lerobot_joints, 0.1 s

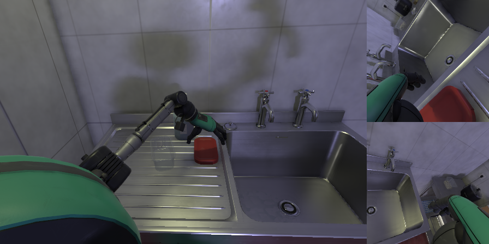R joints 122 1 -83 47 -100 90 -135, 590 28 444, 0 0 -100, 100 0 0, 96, tips 15 -12 123, 21 106 124, 4 106 125, -13 107 122, -28 104 102. L joints 40 50 -8 63 72 -74 -67, 569 500 71, 18 17 -97, -70 71 0, 96, tips 15 20 118, 21 -113 120, 4 -114 120, -13 -115 117, -28 -112 97. Torso joints 319. Camera 87 69 508, 57 67 -47, 74 -67 -4
{"right_j1.pos": 122.5, "right_j2.pos": 1.3, "right_j3.pos": -82.6, "right_j4.pos": 46.6, "right_j5.pos": -100.5, "right_j6.pos": 89.9, "right_j7.pos": -135.2, "right_grip.pos": 100, "right_thumb_x.pos": 14.9, "right_thumb_y.pos": -12.0, "right_thumb_z.pos": 123.1, "right_index_x.pos": 21.1, "right_index_y.pos": 105.6, "right_index_z.pos": 124.2, "right_middle_x.pos": 3.9, "right_middle_y.pos": 106.3, "right_middle_z.pos": 125.3, "right_ring_x.pos": -12.6, "right_ring_y.pos": 106.7, "right_ring_z.pos": 121.6, "right_little_x.pos": -28.2, "right_little_y.pos": 104.3, "right_little_z.pos": 102.2, "left_j1.pos": 40.4, "left_j2.pos": 49.8, "left_j3.pos": -8.0, "left_j4.pos": 62.9, "left_j5.pos": 71.8, "left_j6.pos": -73.8, "left_j7.pos": -67.1, "left_grip.pos": 100, "left_thumb_x.pos": 14.8, "left_thumb_y.pos": 20.0, "left_thumb_z.pos": 118.5, "left_index_x.pos": 21.1, "left_index_y.pos": -113.4, "left_index_z.pos": 119.6, "left_middle_x.pos": 4.2, "left_middle_y.pos": -114.5, "left_middle_z.pos": 120.5, "left_ring_x.pos": -12.7, "left_ring_y.pos": -115.1, "left_ring_z.pos": 116.5, "left_little_x.pos": -28.5, "left_little_y.pos": -112.4, "left_little_z.pos": 96.5, "t1.pos": 318.6}

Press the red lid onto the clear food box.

{"right_j1.pos": 122.4, "right_j2.pos": 1.2, "right_j3.pos": -82.6, "right_j4.pos": 46.5, "right_j5.pos": -100.5, "right_j6.pos": 89.9, "right_j7.pos": -135.3, "right_grip.pos": 100, "right_thumb_x.pos": 14.9, "right_thumb_y.pos": -12.0, "right_thumb_z.pos": 123.1, "right_index_x.pos": 21.1, "right_index_y.pos": 105.6, "right_index_z.pos": 124.3, "right_middle_x.pos": 3.9, "right_middle_y.pos": 106.3, "right_middle_z.pos": 125.3, "right_ring_x.pos": -12.6, "right_ring_y.pos": 106.7, "right_ring_z.pos": 121.6, "right_little_x.pos": -28.2, "right_little_y.pos": 104.3, "right_little_z.pos": 102.2, "left_j1.pos": 40.1, "left_j2.pos": 49.8, "left_j3.pos": -7.8, "left_j4.pos": 63.0, "left_j5.pos": 71.8, "left_j6.pos": -73.5, "left_j7.pos": -67.1, "left_grip.pos": 100, "left_thumb_x.pos": 14.9, "left_thumb_y.pos": 20.4, "left_thumb_z.pos": 118.3, "left_index_x.pos": 21.2, "left_index_y.pos": -113.5, "left_index_z.pos": 119.6, "left_middle_x.pos": 4.1, "left_middle_y.pos": -114.6, "left_middle_z.pos": 120.2, "left_ring_x.pos": -12.8, "left_ring_y.pos": -114.7, "left_ring_z.pos": 116.7, "left_little_x.pos": -28.5, "left_little_y.pos": -112.4, "left_little_z.pos": 96.9, "t1.pos": 318.6}
